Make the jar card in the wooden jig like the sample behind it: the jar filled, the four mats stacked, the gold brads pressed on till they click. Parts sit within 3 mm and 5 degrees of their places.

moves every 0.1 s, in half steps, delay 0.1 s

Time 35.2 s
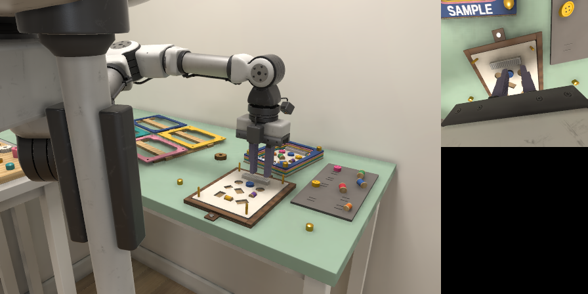C520 R524583435500600499583500444025e441525471

R631498529500498500500
R631502531
R631502531
R630502530
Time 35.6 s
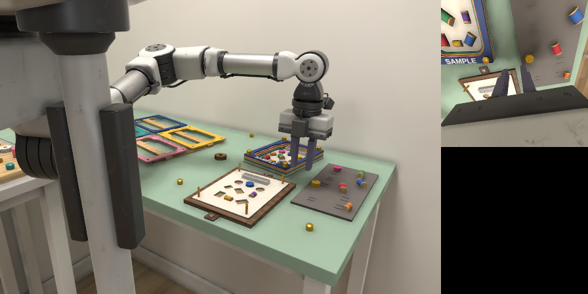C520 R549582440499600499583500445025e463527467

R631502529501498499500
R621504528
R601506523
R571508517
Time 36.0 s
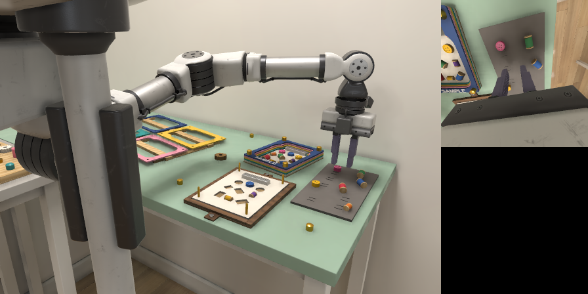C520 R572582445499600499584500445025e485530455

R549510512
R530510509
R514510505
R504506501
